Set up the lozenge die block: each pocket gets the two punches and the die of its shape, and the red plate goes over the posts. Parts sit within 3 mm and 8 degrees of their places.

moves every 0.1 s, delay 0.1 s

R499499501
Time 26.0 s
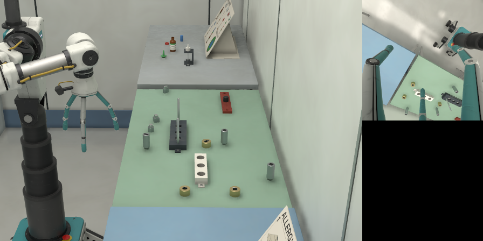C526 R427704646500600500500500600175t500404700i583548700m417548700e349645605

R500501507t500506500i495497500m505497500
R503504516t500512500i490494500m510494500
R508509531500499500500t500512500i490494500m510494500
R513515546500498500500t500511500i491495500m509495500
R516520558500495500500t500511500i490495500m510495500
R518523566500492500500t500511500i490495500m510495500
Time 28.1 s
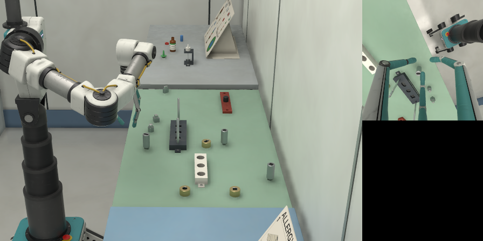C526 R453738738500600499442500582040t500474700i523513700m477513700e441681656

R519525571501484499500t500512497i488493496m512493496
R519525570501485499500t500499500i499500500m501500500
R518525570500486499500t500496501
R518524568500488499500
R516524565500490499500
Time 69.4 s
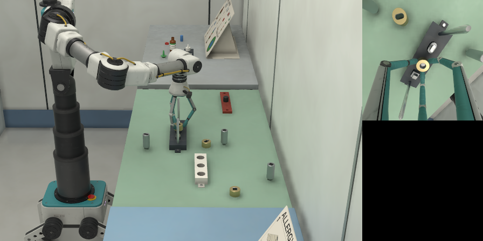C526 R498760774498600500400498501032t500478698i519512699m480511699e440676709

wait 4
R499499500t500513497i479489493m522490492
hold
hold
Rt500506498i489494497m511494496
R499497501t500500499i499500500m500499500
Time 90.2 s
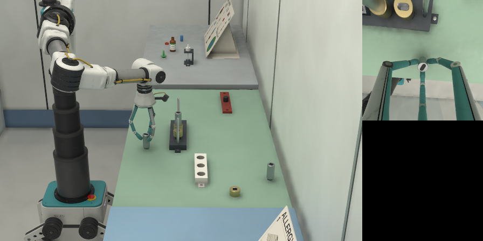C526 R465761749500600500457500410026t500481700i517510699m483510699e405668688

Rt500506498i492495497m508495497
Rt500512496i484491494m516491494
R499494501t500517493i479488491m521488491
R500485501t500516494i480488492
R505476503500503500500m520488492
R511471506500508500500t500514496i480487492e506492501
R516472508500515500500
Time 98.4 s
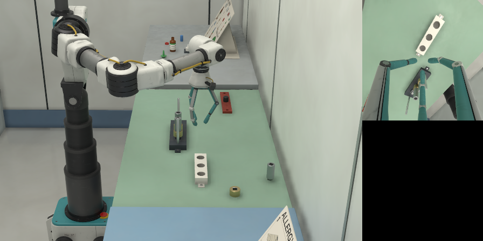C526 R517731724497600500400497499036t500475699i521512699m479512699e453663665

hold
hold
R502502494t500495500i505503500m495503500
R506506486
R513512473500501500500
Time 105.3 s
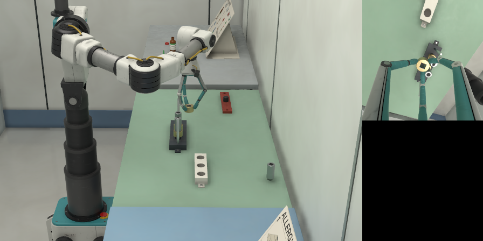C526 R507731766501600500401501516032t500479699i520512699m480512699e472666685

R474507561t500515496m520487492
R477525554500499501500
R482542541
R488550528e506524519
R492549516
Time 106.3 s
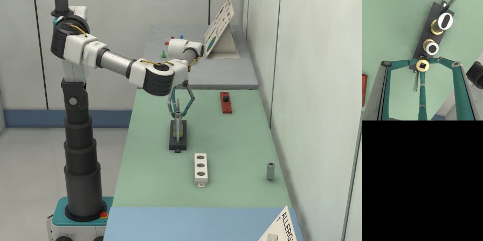C526 R497754788500600500401500515032t500478699i520511699m480511699e480678701

hold
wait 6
R500499501
hold
hold
R499499501
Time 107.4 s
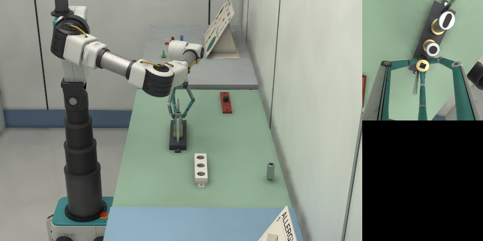C526 R498755788500600500401500515032t500478699i520511699m480511699e480679701

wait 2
R499500501
R499502501499499500500
R499504501
R499505501
R499505501
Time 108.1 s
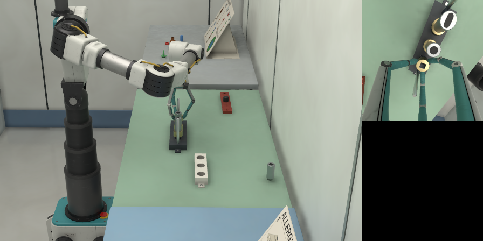C526 R498756788500600500401500514032t500478699i520511699m480511699e480679702

R499505501
R499505501
R499505501
R499505501
R499505501
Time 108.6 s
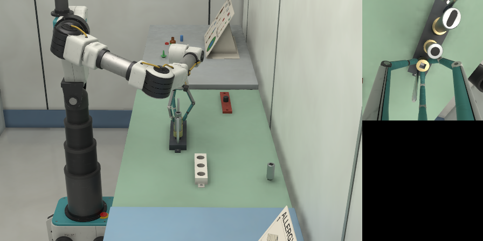C526 R498759788500600500401500514032t500478699i520511699m480511699e480681702

R499504501
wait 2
Rt500511497i485490495m515490495
R499498501t500504499i495496499m505497499
R499490501t500499500i501500500m499500500
R499479501t500499500i501501500m499501500
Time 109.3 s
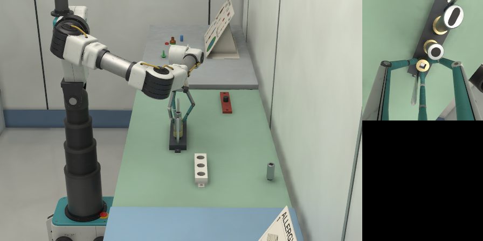C526 R498760788500600500401500514033t500477699i520511700m480512699e480681702

R500461501t500499500i501501500m499501500
R499447501t500498500i501501500m499501500
R499439501t500495500i504502500m497502500
R499437501
R499443501m498501500
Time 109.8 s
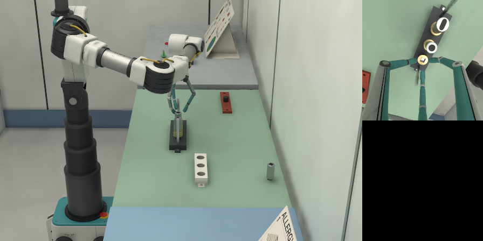C526 R498743788500600500401500514041t500473699i524513700m477514699e481673701

R498454501
R498474501m499500500
R499492501
R499501501
hold
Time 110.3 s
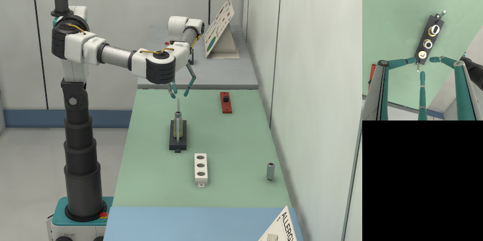C526 R498730788500600500401500514044t500472699i525514700m475514699e482667702

hold
hold
hold
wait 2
B503496500
B512488500
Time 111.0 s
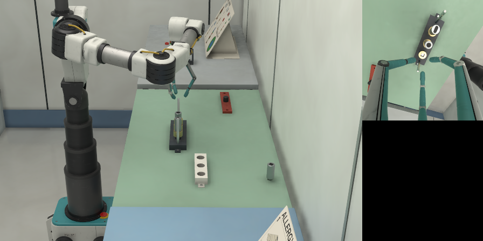C526 R498731788500600499401500514044t500472699i525514700m475514699e482668702

B524477500
B532469500
B533467500
B528473500
B517485500
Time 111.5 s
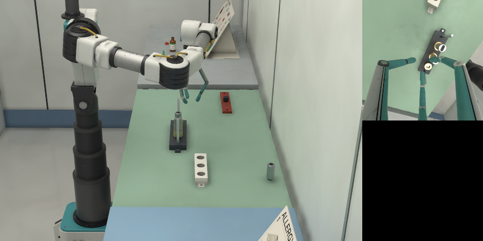C526 R513731773499600500401499514044t500472699i525514700m475514699e496668687

hold
hold
R497498510499499499500
hold
hold
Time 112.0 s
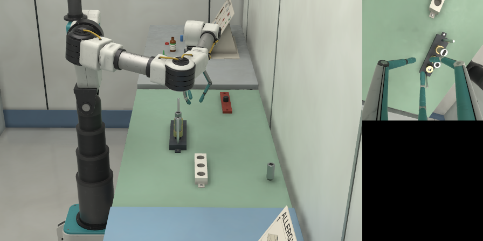C526 R513731775500600499401500513044t500472699i525514700m475514699e499668689

hold
hold
hold
hold
hold
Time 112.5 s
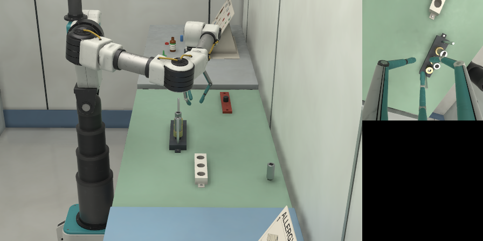C526 R514731772500600500401500513044t500472699i525514700m475514699e498668686

R504500495t500503500i497499500m502499500
R511502487i495498499m504498500
R521505474500501500500t500508498i489494497m511494497
R530507463500503500500t500501500i499499500m501500500
R537509455500506500500m498501501
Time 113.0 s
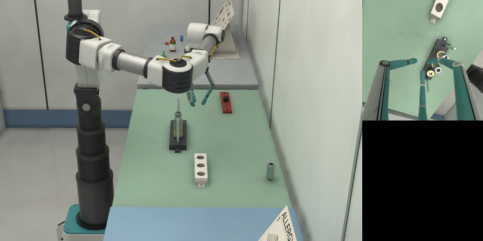C526 R519732766500600500401500514029t500478698i517510698m483510698e495668682

R541510450500509500500
R543510448500511499500
R544510447500512499500
R544510447500512499500
R544510447500512499500
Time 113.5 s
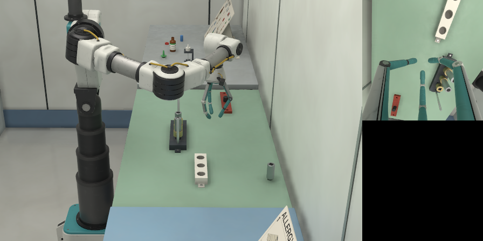C526 R537737745500600500404500528037t500475699i521512699m478513700e489669671

R543510448499512499500
R543510448499512500500
R543510448499512500500
R544510447500512499500
R544510447500512499500
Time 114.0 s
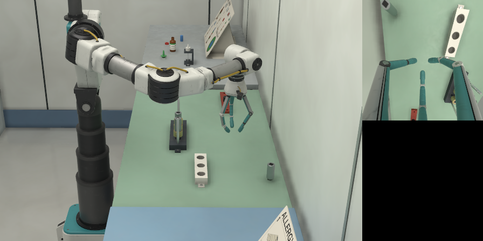C526 R553741726499600500409499542037t500475699i521512699m478513700e486669668

R543510447500512499500
R543510448499512499500
R543510448499512499500
R541510451499510499500
R537510455499507499500
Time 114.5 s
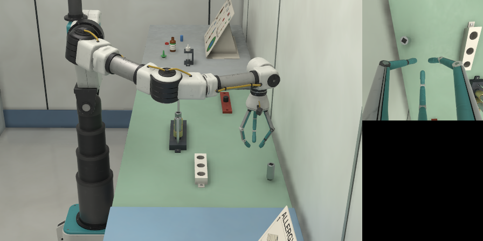C526 R571746705499600501417499556037t500475699i521512699m478513700e488670670

R531511462499504499500
R525512470
R516512480
R509511488
R503508495
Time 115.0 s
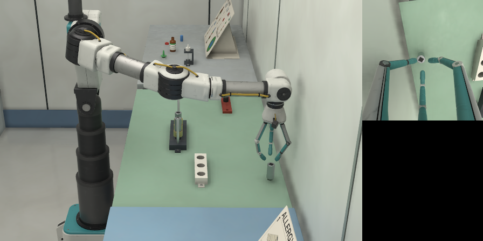C526 R582751691499600500420499560037t500475699i521512699m478513700e493671678

hold
hold
hold
hold
hold
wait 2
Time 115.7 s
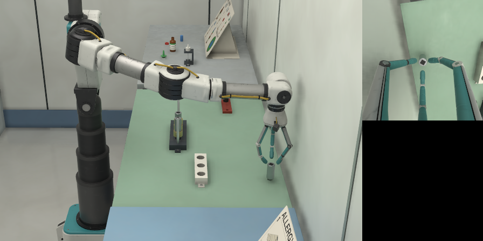C526 R583753690500600500420500560037t500475699i521512699m478513700e494671680

hold
R498497501
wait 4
R498504501
R497511501500501499500
R497517501
R498520501t500502500i498499500m503499500
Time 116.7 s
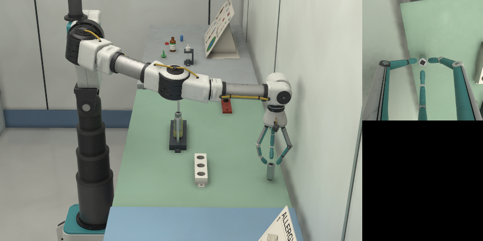C526 R583754690500600500420500561037t500475699i521512699m478513700e493673679

R498518501t500504500i496498500m504498500
R498514501m504497500
R499507501t500504500i496498500m504497500
R498503501t500504500i496498500m504497500
Rt500504500i496498500m505498500
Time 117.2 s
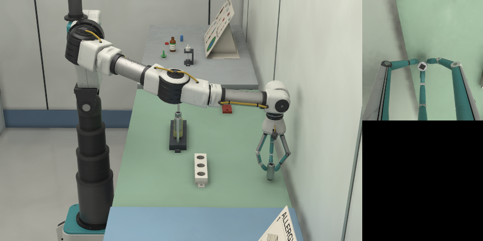C526 R583761690500600500421500561027t500480699i517510699m483509700e493675680

Rt500501500i499499500m502499500
Rt500506498i491495497m509495497
Rt500513495i483490493m517490493
R498495502t500516494i479488491m521488491
R497486503
R491478512500499500500
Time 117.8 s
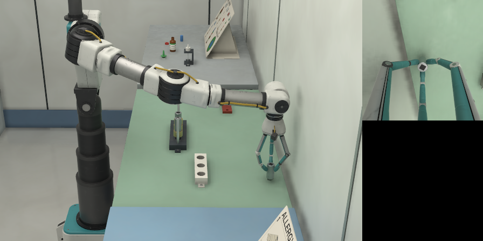C526 R582761690500600500421500561022t500482698i515509699m485509699e493675680

R482471526
R471471541500497500500
R463476551500494500500
R459482557500491500500
R457487559501489501500
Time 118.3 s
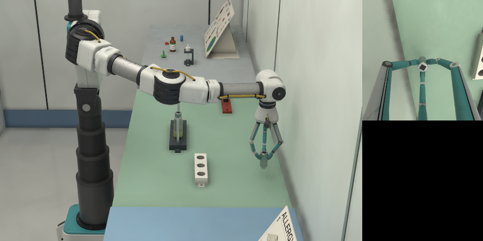C526 R574752702501600500418501558022t500482698i515509699m485509699e488672671

R457489560501489501500
R457490560501488501500
R457491560500488501500e502499502
R457491560500487501500
R457491560500487501500
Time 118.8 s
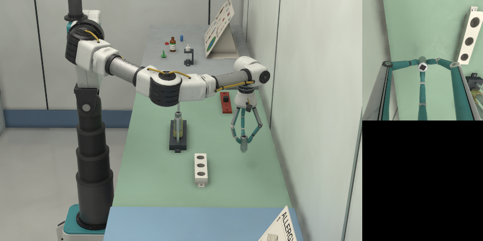C526 R559749723501600500411501545022t500483698i515509699m485509699e487673670

R456491560500488501500
R455491559500488501500
R455491559500488501500
R455491558501487501500
R454491557501487501500
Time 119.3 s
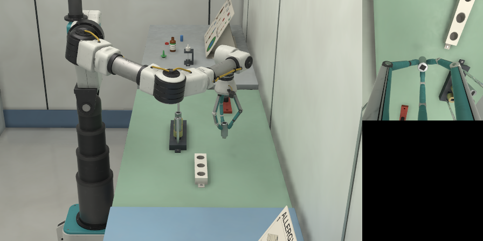C526 R540746749500600500404500528022t500483698i515509699m485509699e492673676

R452491555500487501500
R451491554500488500500
R449491553500488500500
R446491550500488500500
R445491546500490501500
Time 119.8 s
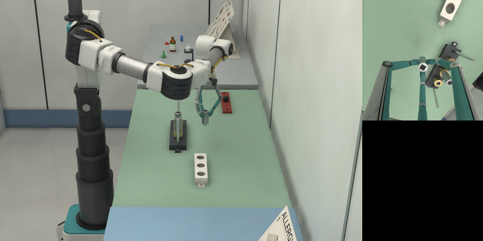C526 R523743769500600500401500512022t500483698i515509699m485509699e496674685

R445493540500492501500
R450495534500495501500t500513496i480487492m521489491
R456499527e507502521
R467502521
R478507514
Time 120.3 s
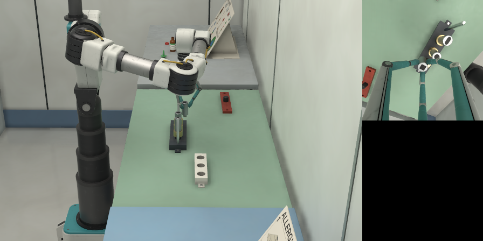C526 R503741785500600500400500502022t500482698i515509699m485509699e501675697

R487507508
hold
hold
hold
R499499501
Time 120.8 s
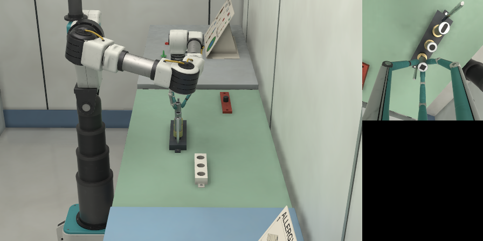C526 R497744788499600500400499502022t500482698i515509699m485509699e502676700

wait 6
R500499501
hold
Ri479488491m520488491
hold
hold
R499499501
